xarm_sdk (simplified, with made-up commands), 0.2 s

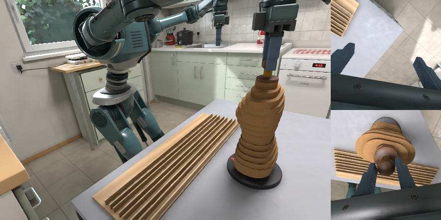R 596 -338 333, 0 0 -100, 3 -100 0, 35. L 463 176 343, 0 0 -100, 0 100 0, 110. Base. Camera 489 -838 433, -29 86 -41, 96 28 -8
right.set_servo_cartesian([595.7, -337.8, 332.7, -180.0, 0.1, 1.6])
right.set_gripper_position(270)
left.set_servo_cartesian([462.9, 175.9, 342.6, 180.0, 0.0, -180.0])
left.set_gripper_position(850)
base.move(0.0, 0.0, 0.0)

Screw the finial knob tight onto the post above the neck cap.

right.set_servo_cartesian([595.8, -337.7, 332.6, -180.0, 0.1, 1.6])
right.set_gripper_position(146)
base.move(0.1, 0.0, 0.0)
